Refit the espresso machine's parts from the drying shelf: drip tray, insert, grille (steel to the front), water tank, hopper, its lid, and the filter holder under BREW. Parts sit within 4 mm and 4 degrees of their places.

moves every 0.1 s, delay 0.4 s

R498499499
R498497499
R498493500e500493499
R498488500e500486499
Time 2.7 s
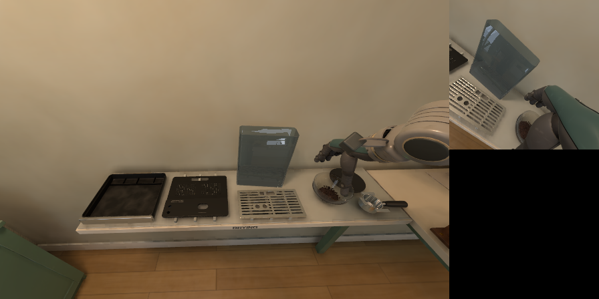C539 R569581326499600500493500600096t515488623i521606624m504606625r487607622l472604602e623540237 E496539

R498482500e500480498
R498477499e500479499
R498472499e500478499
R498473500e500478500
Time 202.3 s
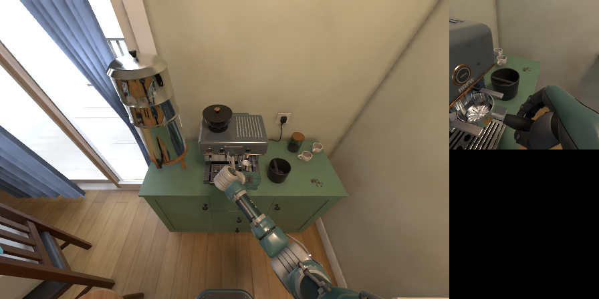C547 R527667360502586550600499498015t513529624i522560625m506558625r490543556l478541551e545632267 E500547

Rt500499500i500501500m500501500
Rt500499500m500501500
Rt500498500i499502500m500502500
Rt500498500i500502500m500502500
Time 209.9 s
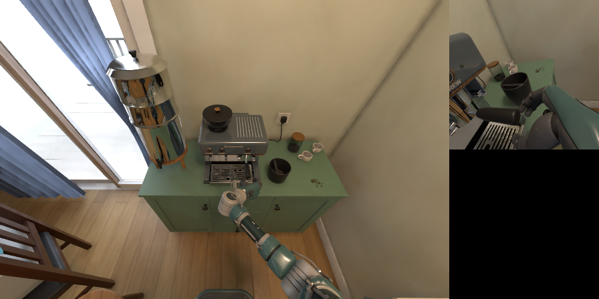C547 R527675359499558581600500501037t515521625i524573626m507573625r490540566l478539559e551635257 E500547

R498500495
hold
hold
hold
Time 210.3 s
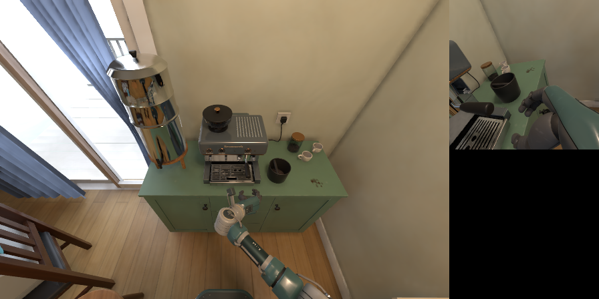C547 R525675344499558581600500501037t515521625i524573626m507573625r490540566l478539559e553637245 E500547

hold
hold
hold
hold
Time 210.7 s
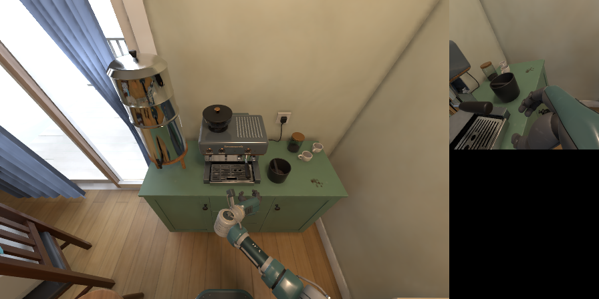C547 R525675343499558581600500501037t515521625i524573626m507573625r490540566l478539559e553637243 E500547

hold
hold
hold
hold
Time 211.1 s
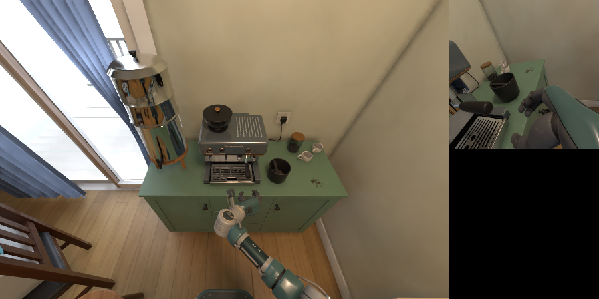C547 R525675343499558581600500501037t515521625i524573626m507573625r490540566l478539559e553637243 E500547

hold
hold
hold
hold
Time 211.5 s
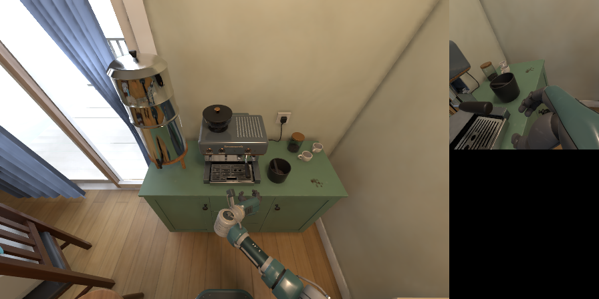C547 R525675343499558581600500501037t515521625i524573626m507573625r490540566l478539559e553637243 E500547

done
